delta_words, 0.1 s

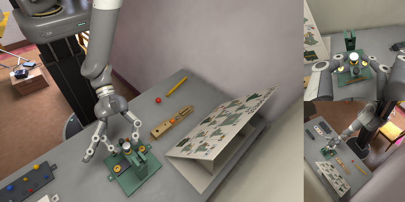R -90 512 240, 36 59 -72, -90 0 -44, 37, tips 0 -31 176, 30 124 158, 0 29 178, -30 121 160. Camera 667, 0 76 64, 100 0 0

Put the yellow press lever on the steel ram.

R left 2 up 8 away 5 tipaway 0 close 1t500500500i500501500m500500500r500505496
